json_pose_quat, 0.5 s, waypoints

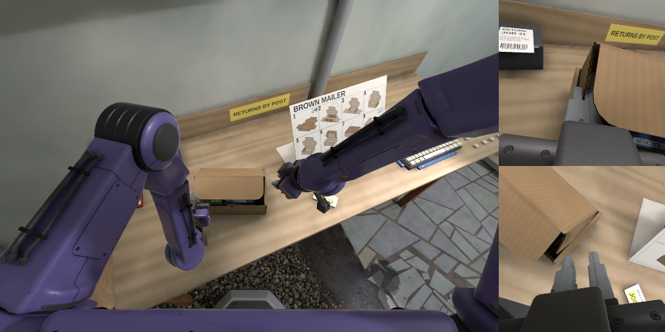R 457 -90 943, 44 29 -85, 76 -62 18, 20. L 461 164 872, 96 2 -28, 3 -100 4, 2. Base. Head 0 55. Camera 122 -1 1498, 57 0 -82, 0 -100 0
{"right": {"position": [0.457, -0.090, 0.943], "rotation": [0.031, -0.858, -0.434, -0.272], "gripper": 0.020}, "left": {"position": [0.461, 0.164, 0.872], "rotation": [0.007, 0.800, 0.027, 0.599], "gripper": 0.002}, "base": [0.000, 0.000, 0.000], "head": [0.001, 0.959]}

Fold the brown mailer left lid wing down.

{"right": {"position": [0.469, -0.006, 0.978], "rotation": [0.048, -0.749, -0.660, -0.013], "gripper": 0.090}, "left": {"rotation": [0.010, 0.802, 0.026, 0.597], "gripper": 0.000}}
